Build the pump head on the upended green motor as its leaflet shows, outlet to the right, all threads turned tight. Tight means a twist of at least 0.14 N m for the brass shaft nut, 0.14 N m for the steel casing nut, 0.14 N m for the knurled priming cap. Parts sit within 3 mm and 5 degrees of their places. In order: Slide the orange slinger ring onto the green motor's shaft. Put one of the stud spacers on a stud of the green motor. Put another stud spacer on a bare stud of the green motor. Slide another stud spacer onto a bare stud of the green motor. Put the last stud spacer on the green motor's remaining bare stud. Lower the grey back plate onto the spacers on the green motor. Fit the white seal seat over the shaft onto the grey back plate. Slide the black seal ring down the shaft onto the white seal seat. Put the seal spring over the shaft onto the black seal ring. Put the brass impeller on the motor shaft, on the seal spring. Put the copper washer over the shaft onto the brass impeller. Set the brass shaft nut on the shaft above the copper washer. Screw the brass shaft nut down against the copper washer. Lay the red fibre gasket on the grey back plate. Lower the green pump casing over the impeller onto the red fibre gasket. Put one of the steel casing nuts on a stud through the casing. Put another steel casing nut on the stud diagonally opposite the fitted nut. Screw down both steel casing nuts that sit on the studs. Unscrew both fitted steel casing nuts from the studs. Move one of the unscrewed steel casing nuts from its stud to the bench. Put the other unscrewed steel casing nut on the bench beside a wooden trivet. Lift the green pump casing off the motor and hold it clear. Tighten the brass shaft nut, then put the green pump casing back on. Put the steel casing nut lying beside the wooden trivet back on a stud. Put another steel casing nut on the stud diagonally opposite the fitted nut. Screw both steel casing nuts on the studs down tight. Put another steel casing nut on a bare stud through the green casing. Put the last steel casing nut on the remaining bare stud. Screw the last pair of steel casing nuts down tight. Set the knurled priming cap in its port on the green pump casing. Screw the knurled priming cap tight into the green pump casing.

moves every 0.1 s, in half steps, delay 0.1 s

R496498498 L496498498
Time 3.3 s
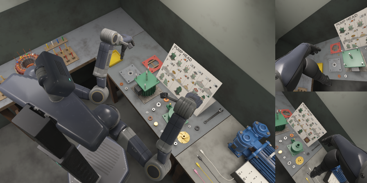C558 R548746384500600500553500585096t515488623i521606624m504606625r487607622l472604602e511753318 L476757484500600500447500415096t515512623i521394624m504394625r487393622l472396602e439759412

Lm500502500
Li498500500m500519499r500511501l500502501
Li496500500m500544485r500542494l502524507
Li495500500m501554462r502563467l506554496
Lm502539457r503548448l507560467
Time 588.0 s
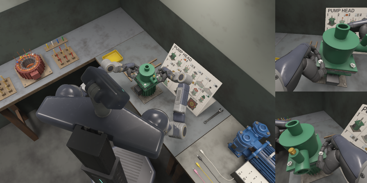C558 R520820478432573499497499600004t517533606i519558608m507545563r489543556l478542551e544813382 L488821483549582472450501414003t520465607i519439607m506455563r489457556l478458551e391812433

R498504499t499495501i499505500 L498500499t500504500i499496500
Rt499492501i498510500m500499505r500498504l501498503 Lt498508501i498493500m500501505r500502504l500502504
Rt499492501i498509500m500500506r500499504l500499503 Lt498506500i499492501m500502507r500501503l500501503
Rt499493501i498508500m500500506r500498507l501498505 Lt498503500i499493501m500502507r500502506l501502505
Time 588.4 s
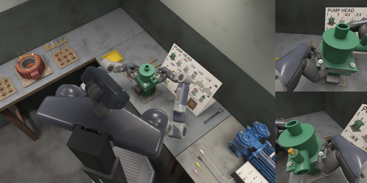C558 R520820478432573499498500600010t518528605i518563607m507544565r490542557l478541552e544813382 L487821483549582471449500414009t520470607i518435607m506456564r490457557l478459552e391812433

Rt500499501i499503500m499500507r500499507l501498506 Lt498501499m500500506r500501504l501500503
Rt500504499i500496499m500499504l501499504 Li500500501m500499505r500501506l501501505
Rt500512497i502488496m500499500r500501500l500501500 Lt499496498i500503499m500499502
Rt501519493i503481492m500500497r500500497l501500497 Lt500491497i501508497m500499498r501500500l501500500
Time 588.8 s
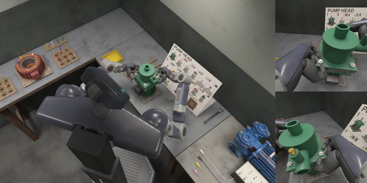C558 R520820478432573499498499600016t518525606i517568606m506544573r490540565l479539558e544813382 L487820483549582471449500414015t517473606i517430607m506457573r490459563l479460557e391812433

Rt501517494m500500497r500500497l501500497 Lt501486495i502512495m500500497r500500497l501500497
R498502499500502500500t499495503i498509505m500500502r500500502l500500502 Lm500500497
R498502499t499494503i498510505m500500502r500500502 L500498500501500498500t500507502i499495503m500500502r500500502l500500502
R503502499t499492503i498511505m500500502r500500502 L497498501t500509503i499494504r500500502l500500502
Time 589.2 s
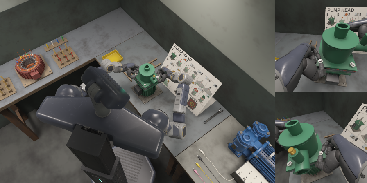C558 R520820478432573499498500600004t518532605i519559605m506543571r490540563l479539556e544813382 L487821483549582471449500414003t517465604i518438604m507456571r490460563l479461556e391812433

R524496495i499507502m500500502r500500502l500500501 L477492504t500510503i499494504r500500502e486494498
R542484491t498492501i499509501 L457482506t500503501i499498501m500500502r500500502l500500501
R531454493t498492500i498510500 L468468504
R510422496t499496499i499504499e534472518 L487460499t500498499i500501499r500500501
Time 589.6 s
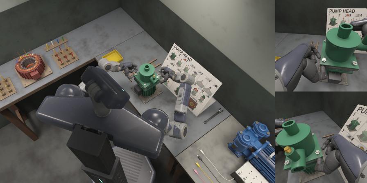C558 R525819477432573499498500600019t517523608i517571609m506543574r490540566l478539559e546812382 L483819484550582472449501414015t517475607i517432608m507456574r490460565l479461559e388812432

R500400496t500500499i500499499e540464525 L497458497t500499500
R497392490500498500500 L499466497
R490402472502492496500 L501480498
R484424448502484494500
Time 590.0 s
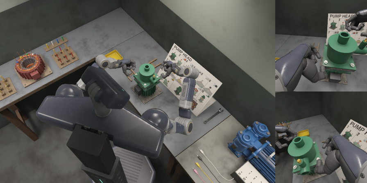C558 R526799476432573499498500600024t516520607i516574608m506543574r490540566l478539559e553805386 L481811484550582471449501414013t517473606i517433608m507457574r490460566l479461559e387809436

R480470423504478491500
R474510405505472489500 L499498497
R472536400503470486500e482534448
R472546400503470486500
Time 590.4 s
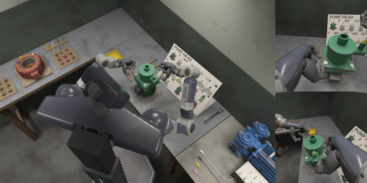C558 R522792461438578491483498599023t516520606i516574608m506543574r490540566l478539559e554805383 L481810484550582471449501414013t517473607i517433608m507457574r490460566l479461559e387808436

R472548400503470488500
R471548402505470489500e466534441
R473550403505468487500e477524428
R474554405506466485500e483516424
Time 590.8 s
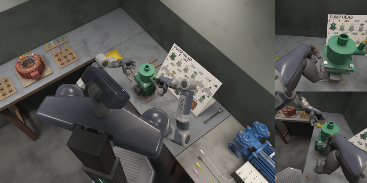C558 R517802439449584482462497593023t516520606i516574608m506543574r490540566l478539559e547814370 L481810484550582471449501414013t517473607i517433608m507457574r490460566l479461559e387808436

R478556416506464485500e484508427
R482556428508464486500e487502430
R487558441510464487500e493496437
R493558454511464489500e505490446
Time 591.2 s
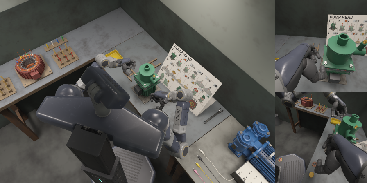C558 R513814421464590476440498580023t516520606i516574608m506543574r490540566l478539559e543816354 L481810484550582471449501414013t517473607i517433608m507457574r490460566l479461559e387808436

R498556469511464489500e520482456
R502556479513466490500e534472464
R507558488513466490500e537472474
R509558493513466490500e523482490
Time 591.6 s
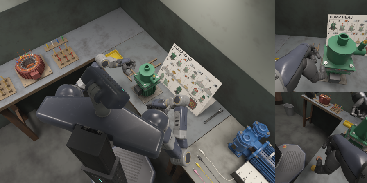C558 R513827414478595476421497561023t516520606i516574608m506543574r490540566l478539559e547812343 L481810484550582471449501414013t517473607i517433608m507457574r490460566l479461559e387808437

R509556499515466491500e513492501
R511558500515468491500
R509568499515470491500
R507578499512474492500
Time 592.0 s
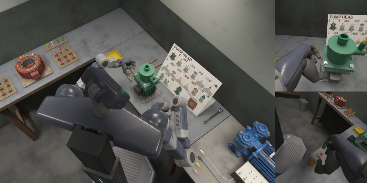C558 R516840414490598482408498539023t516520606i516574608m506543574r490540566l478539559e550810342 L481810484550582471449501414013t517473607i517433608m507457574r490460566l479461559e387808437

R504574500506484496500
R503560499503494497500
R501534498503498499500
hold
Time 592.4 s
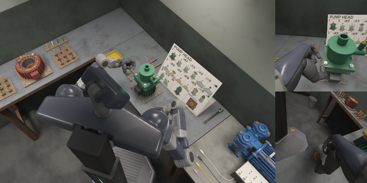C558 R518857414497599486404500526023t516520606i516574608m506543574r490540566l478539559e549811341 L481810484550582471449501414013t517473607i517433608m507457574r490460566l479461559e387808437

R498500499
hold
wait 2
R500512496
R500526494t501504500i501496500
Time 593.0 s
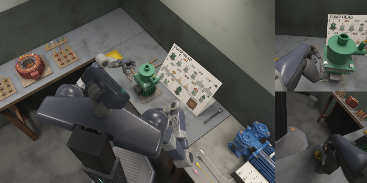C558 R517857414496599487403500526023t516520606i516574608m506543574r490540566l478539559e548811341 L481810484550582471449501414013t517473607i517433608m507457574r490460566l479461559e387808437

R500526496t501505500i501495500
R499520497i501495500
R499512497t500503500i500495500
Ri500495500
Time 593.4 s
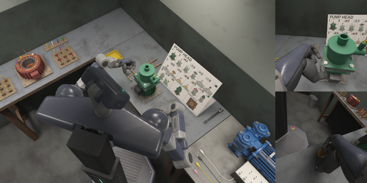C558 R518863413496599487403500526017t517524606i517569608m506543574r490540566l478539559e547811341 L481810484550582471449501414013t517473607i517433608m507457574r490460566l479461559e387808437

Rt500502500i500495500
Rt501503500i500501500
Rt500501499i500498499r500500499
Rt500504498i501494497m500500498r500500497l501500498
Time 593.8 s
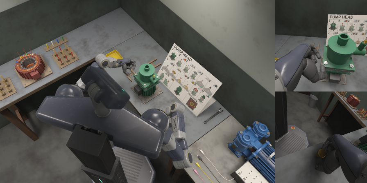C558 R518863413496599487403500526013t517527607i517566608m506543574r490540566l478539559e547811341 L481810484550582471449501414013t517473607i517433608m507457574r490460566l479461559e387808437

R498494499t500507497i502490496m500500497
R497466501500502500500m500500497r500500497l501501497
R498436504500508500500t501509497i502490496m500500497r500500497
R496426509500520500500m500500497r500500497l500500498
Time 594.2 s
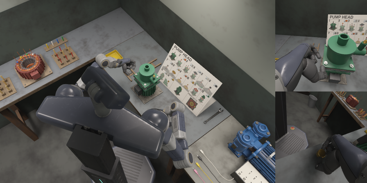C558 R517858413496599487404500527011t517527606i518564608m506543571r490540563l479540556e548811341 L481810484550582471449501414013t517473607i517433608m507457574r490460566l479461559e387808437

R494428515500530500500m500500497r500500497l500500498
R492430519500536500500m500500497l500500498
R494432521500538500500m500500497r500501497l500501498
R493432523500536500500
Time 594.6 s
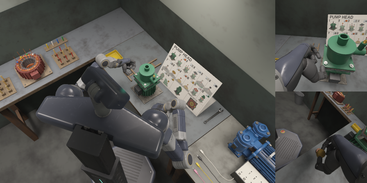C558 R516843417493599488413500549011t518528607i518564608m506543567r490540559l479540554e547811340 L481810484550582471449501414013t517473607i517433608m507457574r490460566l479461559e387808437

R493432523500536500500m500500497r500501498l500501498
R496434526500538500500
R498434532500538500500
R498434536500536500500m500501499r500501499
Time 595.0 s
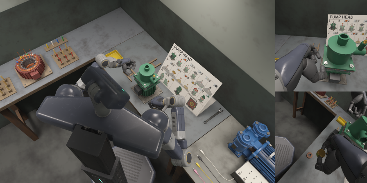C558 R515828423490599490430500571011t518528607i518564608m507543564r490541557l478541552e546812343 L481810484550582471449501414013t517473607i517433608m507457574r490460566l479461559e387808437

R501434541500536500500
R503434546500536500500
R505434552500538500500
R507434557500538500500
